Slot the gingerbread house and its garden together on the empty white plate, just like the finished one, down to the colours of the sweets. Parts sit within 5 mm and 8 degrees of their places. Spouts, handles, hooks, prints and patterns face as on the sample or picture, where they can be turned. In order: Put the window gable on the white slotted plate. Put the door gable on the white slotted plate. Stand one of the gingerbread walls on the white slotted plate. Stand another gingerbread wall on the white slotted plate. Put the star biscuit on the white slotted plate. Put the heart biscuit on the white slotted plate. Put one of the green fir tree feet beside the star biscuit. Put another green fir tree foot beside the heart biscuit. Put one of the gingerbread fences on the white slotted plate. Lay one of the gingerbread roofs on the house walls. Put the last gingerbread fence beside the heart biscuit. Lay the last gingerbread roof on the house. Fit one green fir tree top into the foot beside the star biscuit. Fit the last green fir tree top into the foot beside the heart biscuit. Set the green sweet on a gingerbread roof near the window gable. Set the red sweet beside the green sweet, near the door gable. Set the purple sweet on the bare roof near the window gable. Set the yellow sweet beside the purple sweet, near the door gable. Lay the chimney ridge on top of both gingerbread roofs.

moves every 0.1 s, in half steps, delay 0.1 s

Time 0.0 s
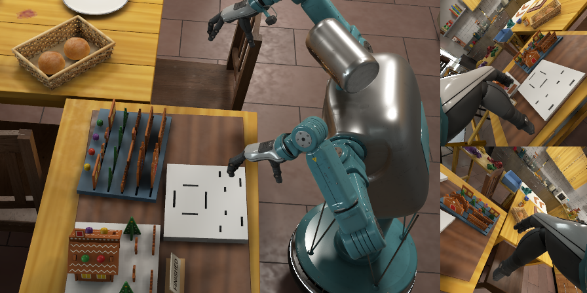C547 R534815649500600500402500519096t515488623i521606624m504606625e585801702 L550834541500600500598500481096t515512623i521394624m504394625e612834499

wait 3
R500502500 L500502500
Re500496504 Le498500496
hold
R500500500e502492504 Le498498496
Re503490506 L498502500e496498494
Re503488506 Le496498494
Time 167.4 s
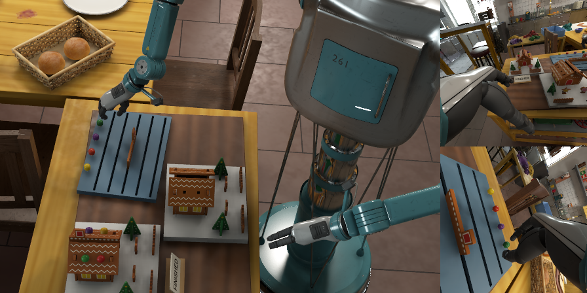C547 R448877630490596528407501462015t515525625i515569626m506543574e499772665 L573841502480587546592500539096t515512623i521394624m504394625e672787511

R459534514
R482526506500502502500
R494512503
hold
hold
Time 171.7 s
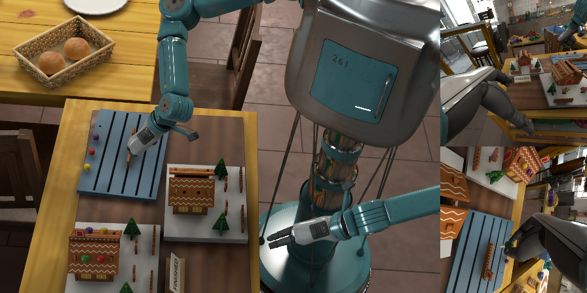C547 R476859580485580558428531438005t515533624i515561625m507544563e497783635 L573841502480587546592500539096t515512623i521394624m504394625e672787511

R561492415522478494500
R565498416521476492500
R569504420521478492500e546508402
R572508424518482494500
R569516436514486497500
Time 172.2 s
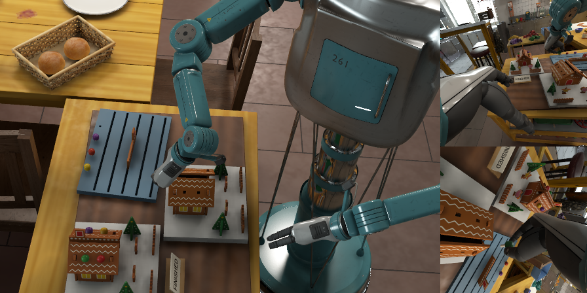C547 R493857558476567570444550433005t515533624i515561625m507544563e507788608 L573841502480587546592500539096t515512623i521394624m504394625e672787511

R564526454508490497500
R548530476
R528528498500498498500
R511520507
R504510506500500500500
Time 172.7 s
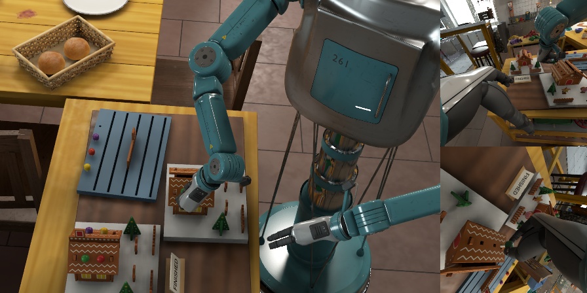C547 R507863548472563573451556433005t515533624i515561625m507544563e518792595 L573841502480587546592500539096t515512623i521394624m504394625e672787512

hold
hold
hold
R498500500
hold
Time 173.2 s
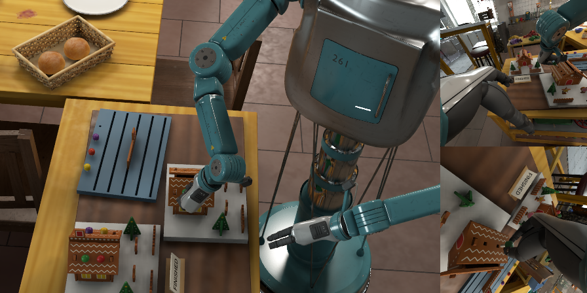C547 R507864548472563573451556433005t515533624i515561625m507544563e518793596 L573841502480587546592500539096t515512623i521394624m504394625e672787512

hold
hold
R500506504496498502500
R499510510492496503500
R499510512
R499508508
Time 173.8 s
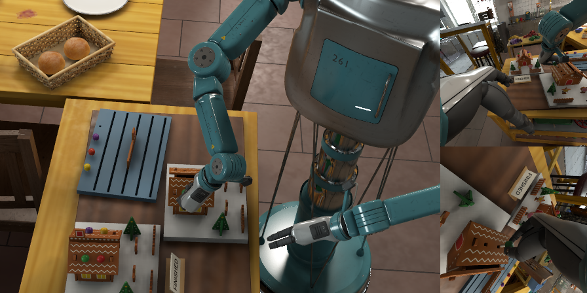C547 R507865549470565570451553431005t515533624i515561625m507544563e517793598 L573841502480587546592500539096t515512623i521394624m504394625e672787512

R501508506
R501508506
R501506506
hold
hold
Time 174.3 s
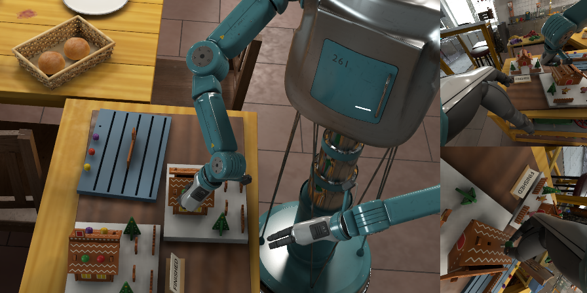C547 R507867551470565570451553430005t515533624i515561625m507544563e517794599 L573841502480587546592500539096t515512623i521394624m504394625e672787512

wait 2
R500506504500500502500
R501512510
R501516514
R499514512
R499508506
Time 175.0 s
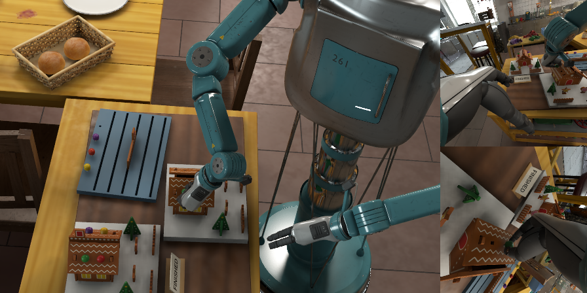C547 R507869553470565570451552430005t515533624i515561625m507544563e516795600 L573841502480587546592500539096t515512623i521394624m504394625e672787512

R500504502
hold
R500502502
hold
hold
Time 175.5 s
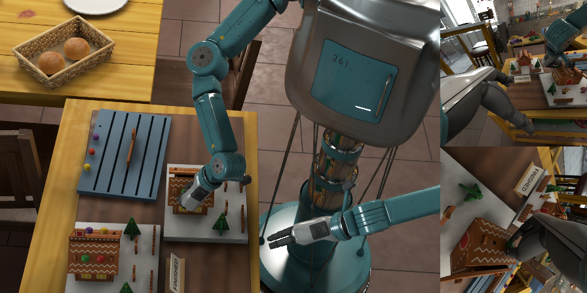C547 R507870553470565570451552430005t514533624i515561625m507544563e516796601 L573841502480587546592500539096t515512623i521394624m504394625e672787512

Rt501505499i501495499
Rt499500500i500499500
Rt500499500i500501500
Rt500498500i500501500
Rt501497500i500502499
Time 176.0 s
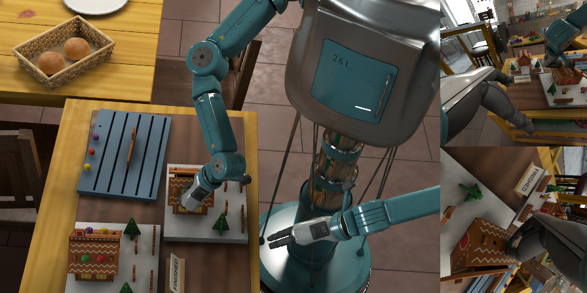C547 R507870553470565570451552430006t514532624i515563626m507544563e516796601 L573841502480587546592500539096t515512623i521394624m504394625e672787512

Rt501496500i500502499
Rt501492501i500505500m500500503
Rt501491501i500504500m500499504
Rt501491501i500502500m500500506
Rt502493501m500500506
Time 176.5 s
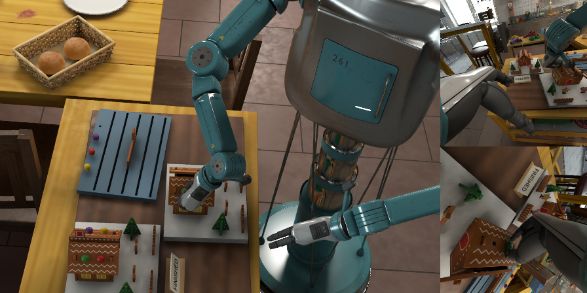C547 R507870553470565570451552430013t514528624i515568625m507544565e516796601 L573841502480587546592500539096t515512623i521394624m504394625e672787512

R500496498t502494500m500500503
R501484488m500500502
R494472480498500500500t501497500m499500502
R483466483t500502500
R462472503498504502500t500504500m500500502
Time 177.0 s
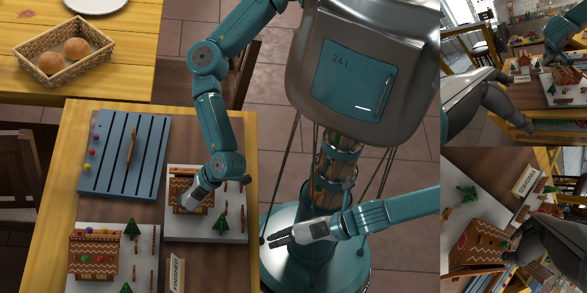C547 R507867551470565570451552430020t516521624i515568625m506544571e516794600 L573841502480587546592500539096t515512623i521394624m504394625e672787512

R440480527494508503500m500500502e461478533
R424490547488512503500t499502500m500500502
R419498559480518506500t499501500
R419506565477524508500
R421510567475528508500
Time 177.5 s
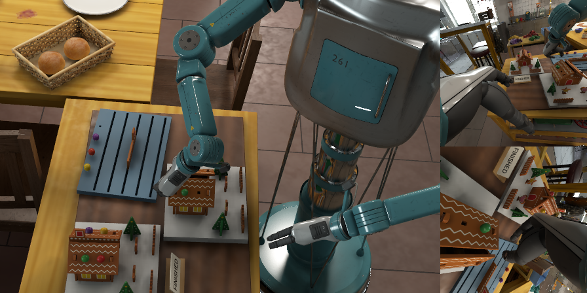C547 R491863559474570566443544431016t515525624i515569625m506543574e506790611 L573841502480587546592500539096t515512623i521394624m504394625e672787511

R423512567475528508500
R424516569475528508500
R424518569473528508500e482484570
R424520569473528508500e485482563
R424522569474528506500
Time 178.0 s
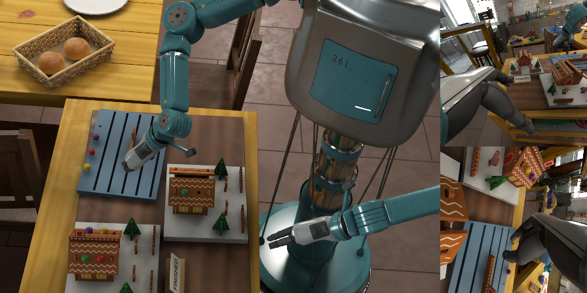C547 R470867577484583553423523440016t515525624i515569625m506543574e499787631 L573841502480587546592500539096t515512623i521394624m504394625e672787511

R423524567474528506500
R423524565475526508500
R423528563475526508500
R427534558479522508500
R432536552484516505500
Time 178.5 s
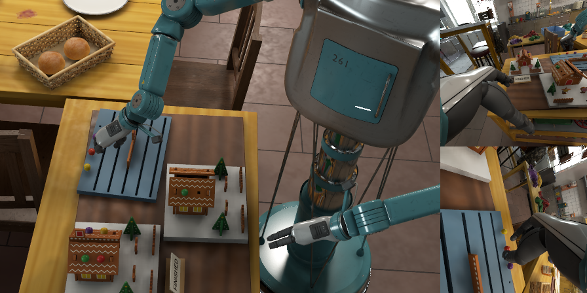C547 R450874594490593535409506459016t515525624i515569625m506543574e499785644 L573841502480587546592500539096t515512623i521394624m504394625e672787512

R447538539492508503500
R468536523496502502500
R487526509
R496512502
hold
